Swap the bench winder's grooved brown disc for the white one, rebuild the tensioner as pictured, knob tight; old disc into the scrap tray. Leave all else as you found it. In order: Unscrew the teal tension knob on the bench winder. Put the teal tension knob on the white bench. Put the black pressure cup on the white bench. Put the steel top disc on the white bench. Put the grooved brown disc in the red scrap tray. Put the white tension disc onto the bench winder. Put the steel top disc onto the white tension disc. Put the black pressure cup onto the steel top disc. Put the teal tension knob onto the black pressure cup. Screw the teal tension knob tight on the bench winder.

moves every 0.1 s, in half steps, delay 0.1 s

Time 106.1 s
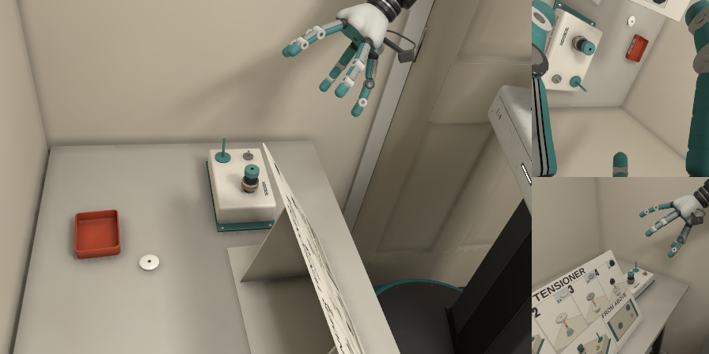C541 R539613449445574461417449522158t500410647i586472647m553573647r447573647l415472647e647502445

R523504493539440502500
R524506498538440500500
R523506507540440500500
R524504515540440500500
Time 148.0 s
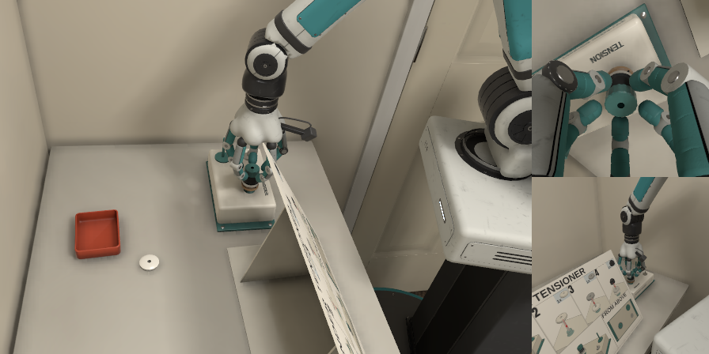C541 R512663441500600500402500480037t500473646i526492647m515522647r484521647l475492646e582526434

R502498500500596500500
R502498500500560500500
R502498502
hold
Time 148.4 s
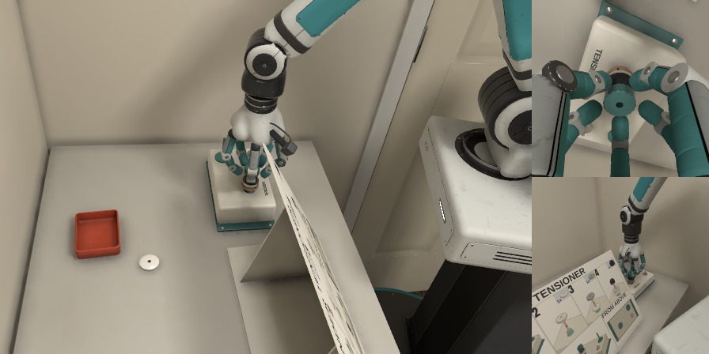C541 R512663441500600500406500535037t500473646i526492647m515522647r484521647l475492646e582526434

hold
Rt500501500i498500500m499499500r501498500l501501500
Rt500504500i495501500m497496500r503496500l504502500
hold
Rt500504500i495502500m497496500r504496500l504501500
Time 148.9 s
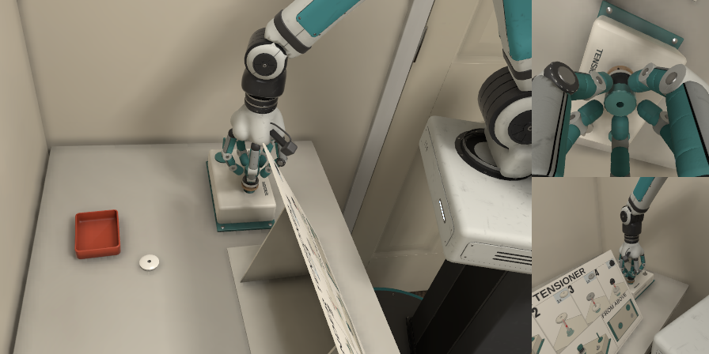C541 R512663441500600500406500535032t500476646i523492647m514520647r486519647l477493646e582526434

R502498502500496500500t500504500i495502500m497496500r504496500l505501500
R502498502500486500500t500504500i495502500m497496500r504495500
R502500502500452502500t500499500i500500499m499497500r500499499l505501500
R502500502500418502500t500503499i495501498m498496498r503495497l503501499
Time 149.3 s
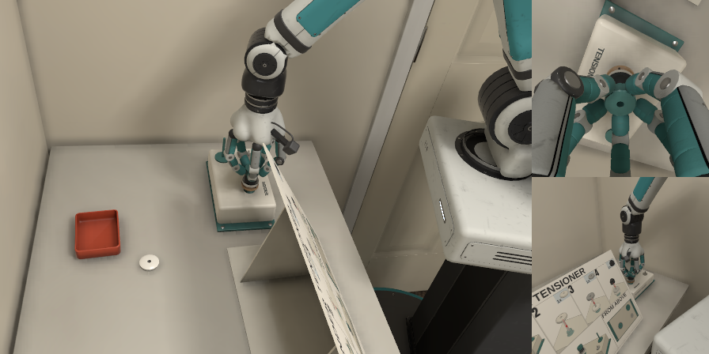C541 R512663441500600500403500525026t500478647i520494648m512517647r488517648l480493647e582526434

R502500502500402500500t500508496i488504494m494491494r508490493l509504495
R502500502500398500500t500513494i481506490m490485490r512485490l515506491
R502498502500398500500t500514493i480506489m489484489r513484489l517506490
R502498502500398500500r512484489
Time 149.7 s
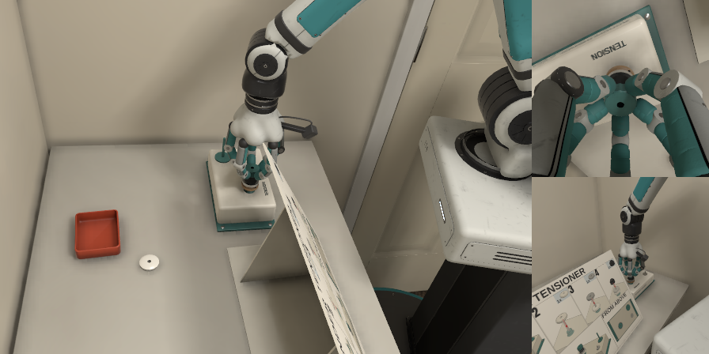C541 R512663441500600500412500453024t500479646i519494647m511516647r489516647l482494646e582526434

R502498502500398500500
R502498502500398500500
R502498502500400500500
R502498502500400500500
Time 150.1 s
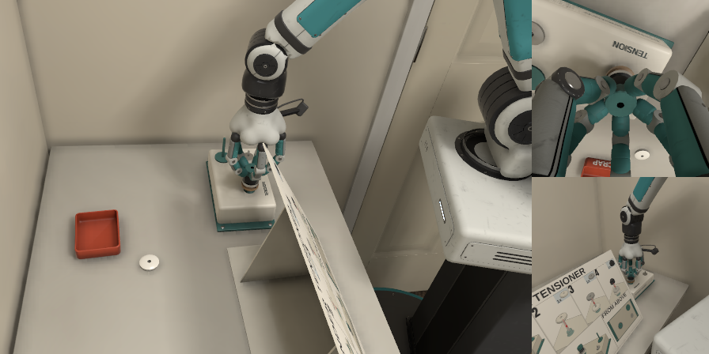C541 R512663441500600500470500405023t500480646i519494647m511516647r489516647l482494646e582526434

R502498502498398500500
R501498504498398500500
R501498504500398500500
R502498502500398502500
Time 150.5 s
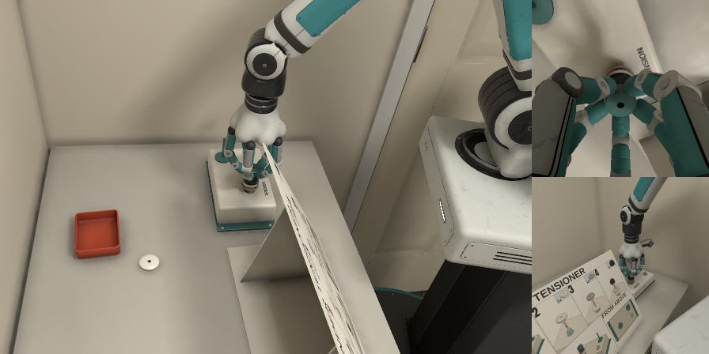C541 R512663441500600500545499411023t500480646i519494647m511516647r489516647l482495646e582526434

R500498502500400502500
R501498504500406500500
R500498502500442500500
R500498502500480500500
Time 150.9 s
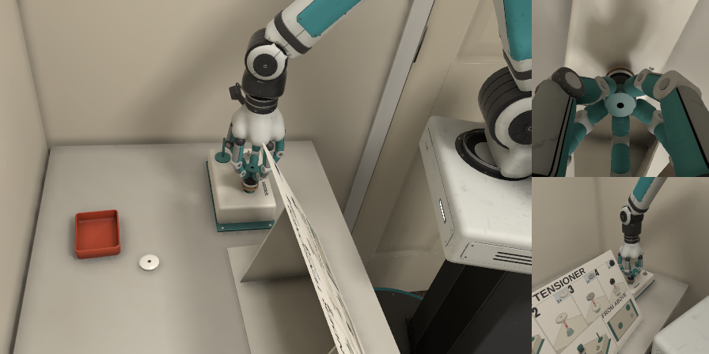C541 R513663441501600500593500462023t500480646i519494647m510516646r489516647l482495646e582526434

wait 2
Rt500509495i486505492m493487492r509487492l513503492
Rt500503499i495502498m497496498r503495498l505501498
Rt500499500i501500500m500501500r500501500l499500500
R500498502500504502500
Rt500499500m500500499r500500499
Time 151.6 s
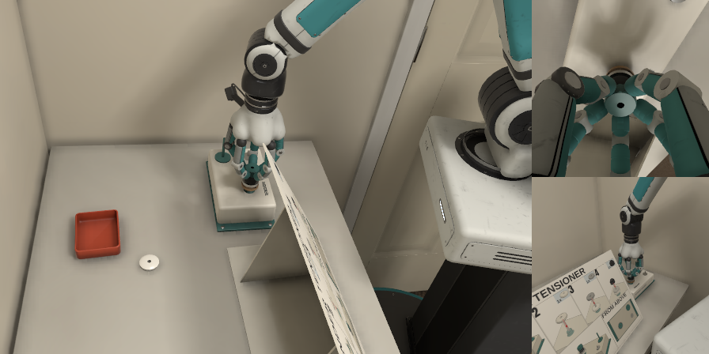C541 R512663441501600500594500466026t500479647i520494647m511517647r488517648l481494647e582526434

R502500502498508500500t500499500i500499500m500500499r500500499l500499500
R502500502500544500500t500497500i503499500m502502500r498501500l497498500
R502498502500584500500t500495500i506498500m504505500r496505500l494497500
R502498502500600500500i506498499m504505500r496505499l494497500
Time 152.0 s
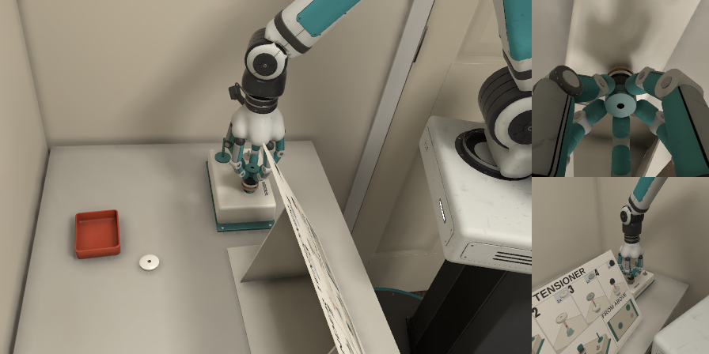C541 R512663441500600500587500452029t500477647i521493647m512519647r487519647l479494647e582526434

R502498502500602500500i503499500m503502500r498503500l496499500
R502498502500602500500r499500500
R502498502500602500500r500499500
R502498502500602500500
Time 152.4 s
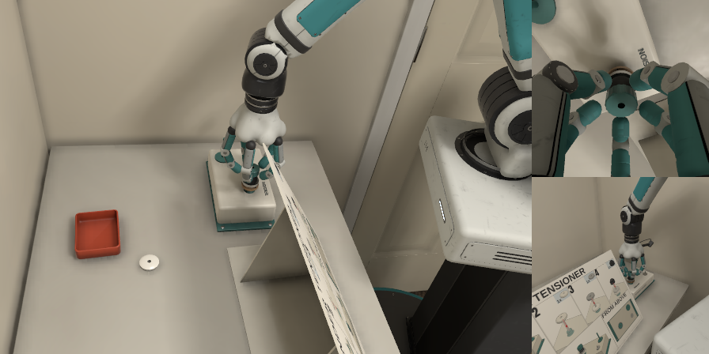C541 R512663441500600500529500404039t500473647i526492647m516522647r484523647l474492647e582526434

R502498502500600500500
R502500502500600500500
R502500500500602500500
R502498500500602500500
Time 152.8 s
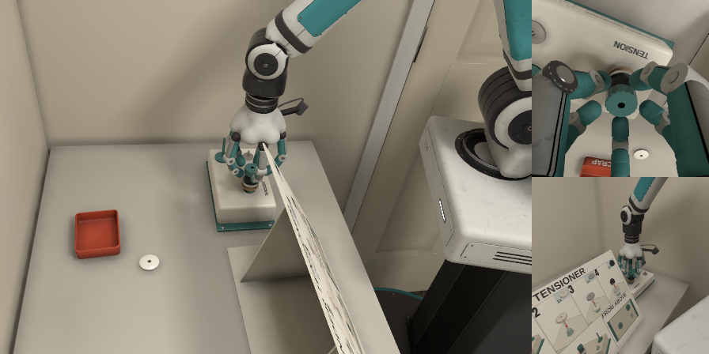C541 R512663441500600500453500412038t500473647i526492647m516522647r484522647l474492647e583526434

R502498502500602500500
R502498502500602500500
R500498502500602500500
R500498502500602500500
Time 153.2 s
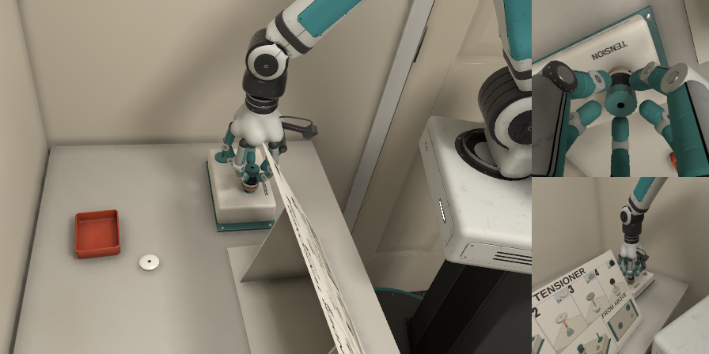C541 R513663441500600500405500470038t500473647i526492647m516522647r484522647l474492647e583526434

R502500502500594500500
R502498502498558500500
R502498502498520500500
hold
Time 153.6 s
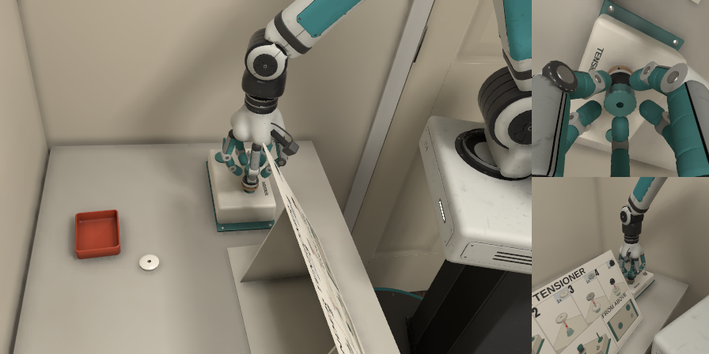C541 R512663441500600500406500533038t500473647i526492647m516522647r484522647l474492647e582526434

hold
Rt500502500i497501500m499498500r501498500l502500500
Rt500505500i494502500m497496500r503496500l505501500
Rt500505500m497496500r503496500
R502498500500498500500t500505500i494502500m497496500r503496500l505502500
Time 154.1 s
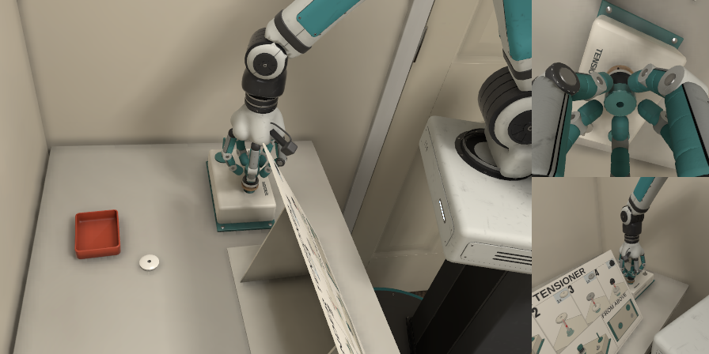C541 R512663441500600500406500534033t500476647i523493647m515520647r485520647l476492647e582526434

R502498500500496500500t500501500i494502500m497496500r503496500l505502500
R502498502500486500500i499500499m497496500r503496500l505502500
R502498502500452500500m496495500r501499500l503501500
R502500502500418500500t500505498i492502496m497496497r503496497l505502497
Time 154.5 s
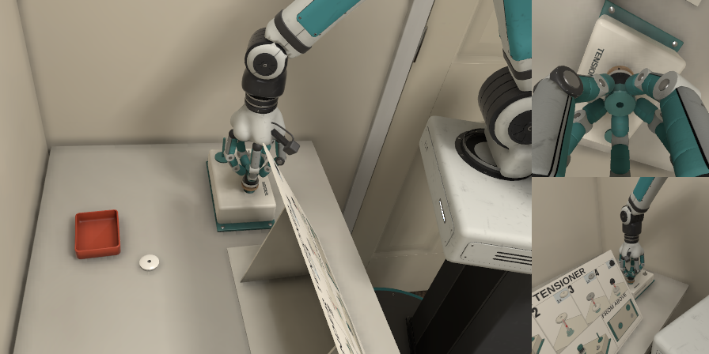C541 R512663441500600500403500525027t500477647i520494648m512517648r487517648l480493648e582526434

R502500502500402500500t500510495i484505493m493491493r507491493l511504493
R502500502500398500500t500514493i479507489m490485489r511485490l517506490
R502498502500398500500t500514493i479506489m489484489r511485490l518506490
R500498502498400502500t500513494r511485490l517506490
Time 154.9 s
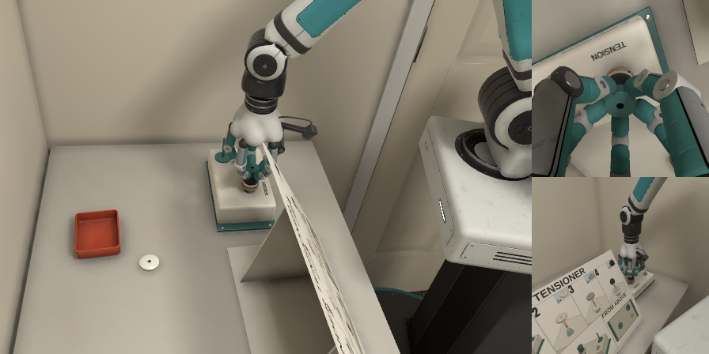C541 R513663441500600500412501453024t500480646i518495647m511516646r488516646l482494646e582526434

R500498502498400502500m491484490
R500496502500398500500
R500498502500398500500l517506490
R500498502500400502500
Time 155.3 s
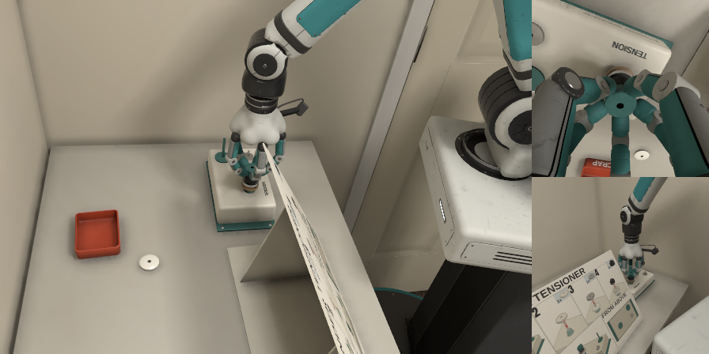C541 R513663441501600500470500404024t500480646i518494647m511516646r488516646l482494646e582526434

R500498502500400502500
R500498502500398500500
R500498502498398500500
R500498502498400500500
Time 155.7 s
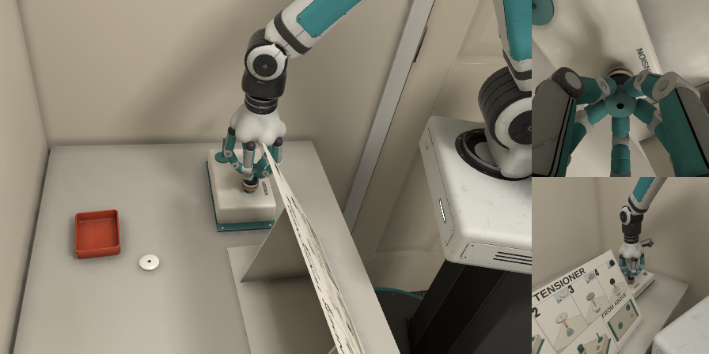C541 R513663441501600500546500411024t500480646i518494647m511516646r489516646l482494646e582526434

R500498502498400502500
R500498502498406502500i481506489m491483489r510484490
R500498502500442502500
R500498502500480500500
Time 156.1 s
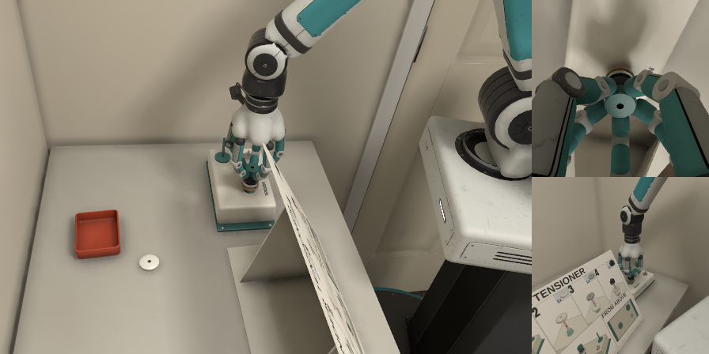C541 R513663441500600500592500462024t500480646i518495647m511516646r488516646l481494646e582526434

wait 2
Rt500509495i485504492m493487492r508488493l513504493
Rt500503499i495502498m498495498r503496498l505502498
Rt500499500i501500500m501500500r500501500l499500500
R502498502500504500500
Rt500499500m500500499r500500499
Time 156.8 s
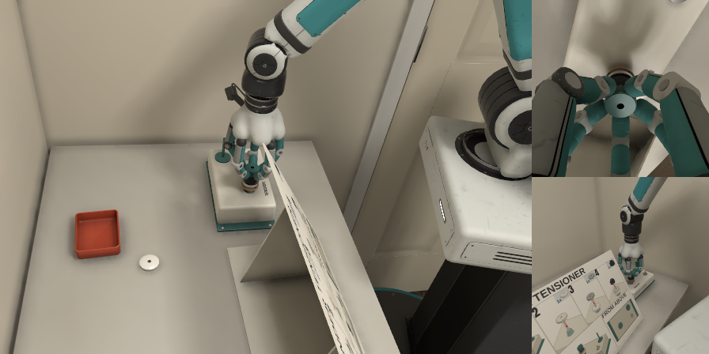C541 R512663441500600500594500466026t500479647i519495647m512517647r488518647l481494647e582526434

R502498502500508500500i500499499m500500499r499500499l500499499
R502498502500544502500t500497499i503499499m502502499r498502499l498499499
R502498502500584502500t500494500i507497500m504505500r496504500l494497500
R502498502500602500500t500495500i508498500
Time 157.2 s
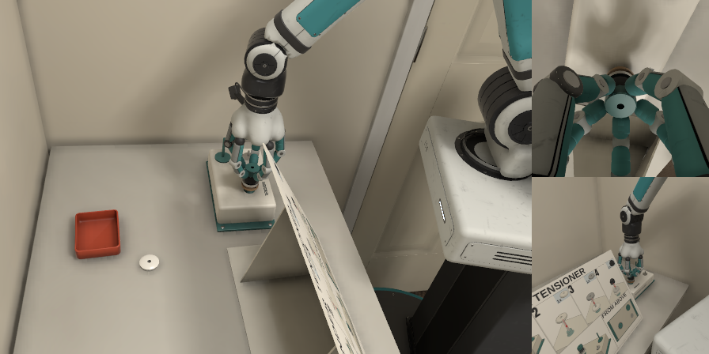C541 R512663441500600500587500451029t500478646i520493647m513518646r487519646l479494646e582526434

R502498500500604500500i504498500m502503500r498502500l496498500
R502498500500604500500i501500500l499500500
R502498502500604500500i499500500
R502500502500604500500
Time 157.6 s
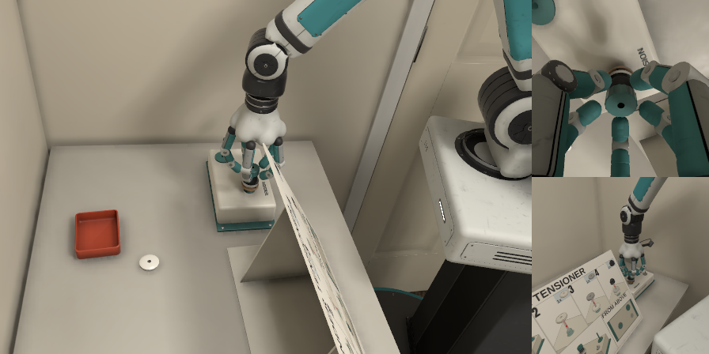C541 R512663441500600500527500404039t500473646i527491647m516522646r484522646l474492646e583526434

R502500502500602500500
R502498502500602500500
R500498502500596500500m500499500
R500498502500560500500
